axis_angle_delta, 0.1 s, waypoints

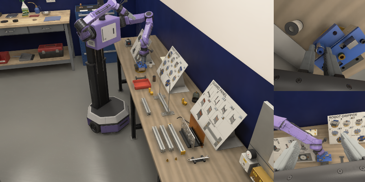R 389 48 560, 47 67 -57, 82 -57 0, 94. L 418 179 84, 0 0 -100, -5 -100 0, 23. Base. Camera 1741 -1558 1138, -53 65 -54, 78 63 -2

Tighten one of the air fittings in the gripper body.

right position: 0.0 0.1 0.0; rotation: -0.01 -0.04 -1.00 0.4
left rotation: 0.00 0.00 -1.00 4.5; gripper: 0.0
base: 0.0 0.0 0.0
